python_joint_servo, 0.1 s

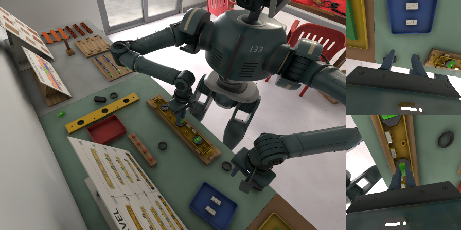R joints 78 40 -88 132 -102 91 21, 307 -109 66, 1 1 -100, 95 -33 0, 13. L joints 109 44 -115 103 -79 76 -145, 459 206 113, 0 -1 -100, -34 -94 1, 45. Torso joints 367. Base. Camera 776 105 707, -56 -30 -77, -52 85 5
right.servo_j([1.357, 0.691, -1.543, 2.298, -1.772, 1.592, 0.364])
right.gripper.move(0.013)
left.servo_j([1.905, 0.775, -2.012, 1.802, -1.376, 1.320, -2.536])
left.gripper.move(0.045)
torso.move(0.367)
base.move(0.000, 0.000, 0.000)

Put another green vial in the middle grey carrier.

right.servo_j([1.347, 0.695, -1.544, 2.299, -1.785, 1.578, 0.369])
right.gripper.move(0.005)
